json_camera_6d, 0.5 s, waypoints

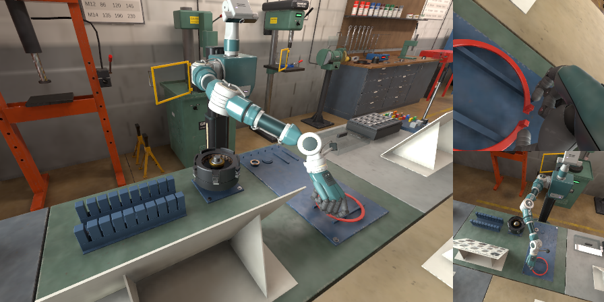R 316 190 705, -2 87 49, 50 43 -75, 26, tips 16 18 106, 16 75 107, 6 44 74, -10 40 66, -21 39 59. Base. Camera 524, 2 -87 -49
{"arm": {"position": [0.316, 0.190, 0.705], "rotation": [0.868, -0.230, 0.441, 0.496, 0.432, -0.753], "gripper": 0.026, "thumb": [0.016, 0.018, 0.106], "index": [0.016, 0.075, 0.107], "middle": [0.006, 0.044, 0.074], "ring": [-0.010, 0.040, 0.066], "little": [-0.021, 0.039, 0.059]}, "base": [0.000, 0.000, 0.000]}

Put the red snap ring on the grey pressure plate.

{"arm": {"position": [0.316, 0.195, 0.708], "rotation": [0.868, -0.230, 0.440, 0.496, 0.431, -0.754], "gripper": 0.027, "thumb": [0.016, 0.018, 0.106], "index": [0.016, 0.075, 0.107], "middle": [0.006, 0.044, 0.074], "ring": [-0.010, 0.041, 0.065], "little": [-0.021, 0.039, 0.059]}, "base": [0.000, 0.000, 0.000]}
